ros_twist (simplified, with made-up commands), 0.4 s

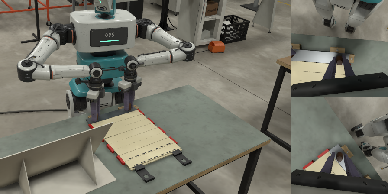R 346 -132 29, 1 1 -100, -82 57 0, 37. L 307 64 28, 0 0 -100, -41 91 0, 24. Base. Camera 1732 -557 1006, -77 39 -50, 41 91 8

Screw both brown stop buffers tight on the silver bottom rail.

right_twist: {linear: {x: 0.000, y: 0.000, z: 0.000}, angular: {x: 0.00, y: 0.00, z: 0.00}}
right_gripper: {position: 0.007}
left_twist: {linear: {x: 0.000, y: 0.000, z: 0.000}, angular: {x: 0.00, y: 0.00, z: 0.00}}
left_gripper: {position: 0.007}
cmd_vel: {linear: {x: 0.000, y: 0.000}, angular: {z: 0.000}}
